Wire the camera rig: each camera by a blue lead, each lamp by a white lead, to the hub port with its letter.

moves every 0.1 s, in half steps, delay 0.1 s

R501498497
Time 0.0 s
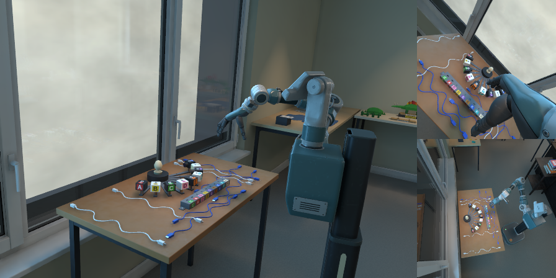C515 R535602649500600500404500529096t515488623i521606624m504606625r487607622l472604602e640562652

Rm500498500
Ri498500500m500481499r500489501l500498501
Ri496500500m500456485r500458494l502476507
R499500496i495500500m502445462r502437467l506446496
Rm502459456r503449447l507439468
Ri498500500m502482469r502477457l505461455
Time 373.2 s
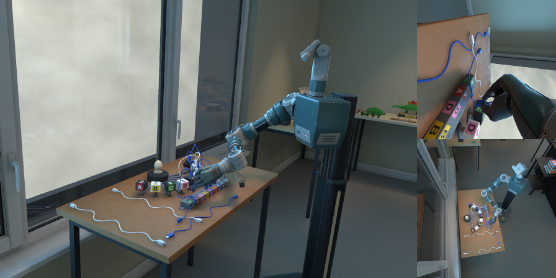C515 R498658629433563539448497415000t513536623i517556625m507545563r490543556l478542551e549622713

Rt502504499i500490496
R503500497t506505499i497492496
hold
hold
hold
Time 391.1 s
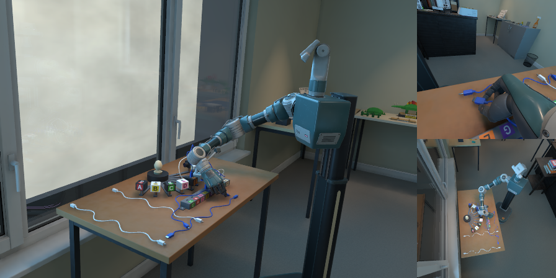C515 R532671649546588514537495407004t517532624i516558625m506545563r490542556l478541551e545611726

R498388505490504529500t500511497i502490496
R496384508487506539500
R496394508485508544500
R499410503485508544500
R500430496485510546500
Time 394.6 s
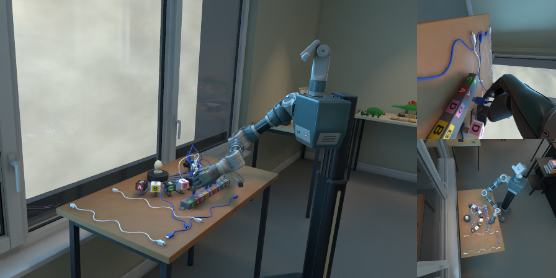C515 R497660630436567537447497415005t517531624i516558625m506545562r490543556l478542551e552626715

R504502499
R503500497500500500500
hold
R502498499
R502498499504494499500
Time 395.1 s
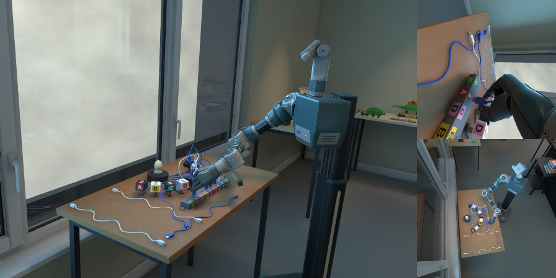C515 R498661630440571537444497417005t517531624i516558625m506545562r490543556l478542551e553626714

R500500500507488497500
R499502498506490498500
R499504498
R499504498
R498502501
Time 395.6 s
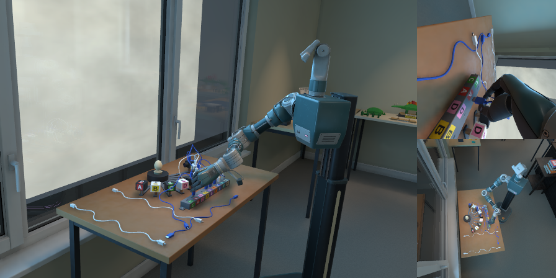C515 R497661630439570536449500414005t517531624i516558625m506545562r490543556l478542551e552625715

R498502501
R497502499
R497502499
R497500499
R499502498
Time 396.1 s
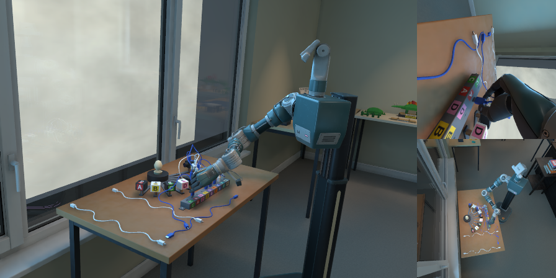C515 R496662630439570536449500414005t517531624i516558625m506545562r490543556l478542551e552625715

R503502497
R506502498
R507502502t502512496i502487495
R505504502t502515495i503485494
Rt502517494i503483493
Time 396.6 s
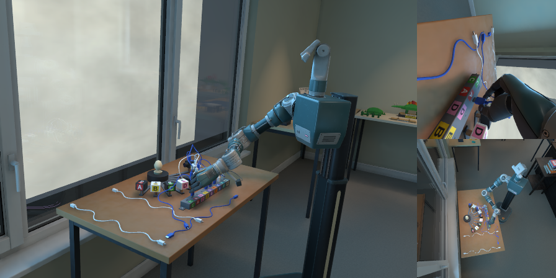C515 R496662630439570536449500414005t517531624i516558625m506545562r490543556l478542551e552625715

R502504499t502520494i504480492
Rt502522492i504478490
Rt503524491i504475489
Ri502475488
Ri504476489
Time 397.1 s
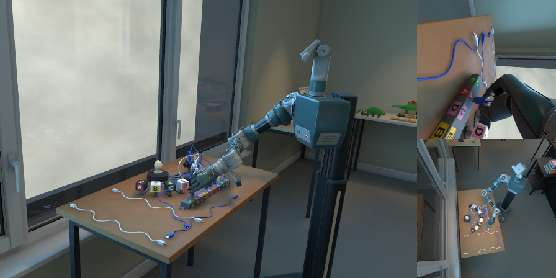C515 R496662630439570536449500414004t517532624i516558625m506545562r490543556l478542551e552626715

hold
hold
R503506501t504530487i506469484e494494502
R503506501499500496500t505532486i506468483e495494504
R501506504492500484500t505532485i506468482
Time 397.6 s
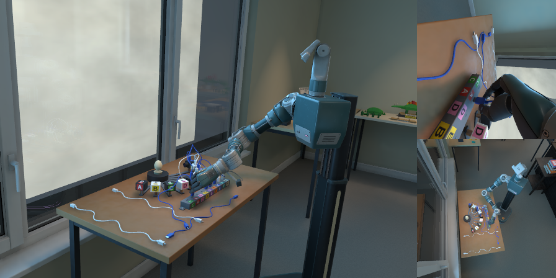C515 R496663630438570536449500414004t517533624i516558625m506545562r490543556l478542551e552625715

R501504504485500471500
R500504504481500467500
R499504503480500465500
R500506504480500465500
R501508504481500467500
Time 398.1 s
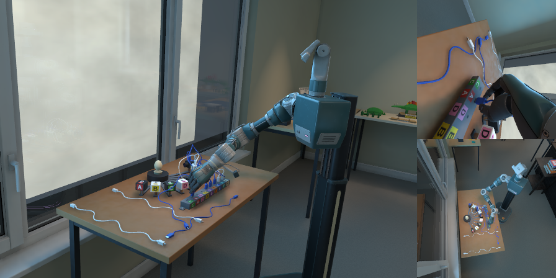C515 R496663630456586526450500414004t517533624i516558625m506545562r490543556l478542551e550622718

R501508504487500477500t502533484i507466482
R503510503
R505512502
R506514504
R502516506
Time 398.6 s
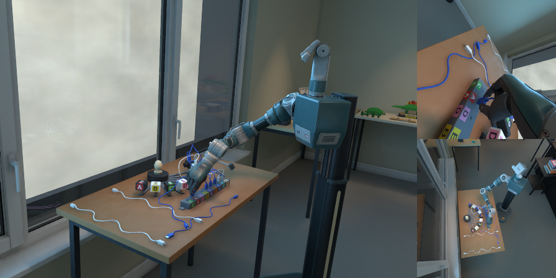C515 R496664630470594517450500413003t516534623i516559626m506545562r490543556l478542551e550621720

R500518506
R503518507
R507518508
R509518507
R510520505
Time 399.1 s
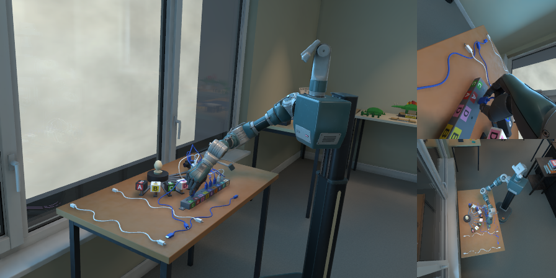C515 R496664630470594516450499413003t515535623i516560626m506545562r490543556l478542551e550621721

R508520504
R507520502
R503520503
R501520504
R500520506
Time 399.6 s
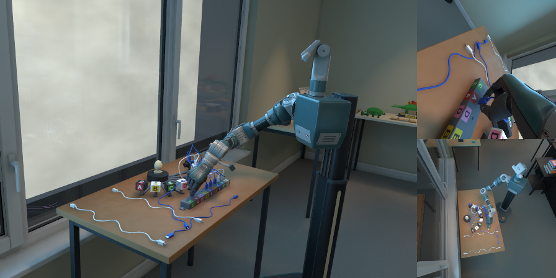C515 R496665630469594516450499413003t515535623i516560626m506545562r490543556l478542551e551622721

R501520508
R504520509
R507518508
R507518506
hold
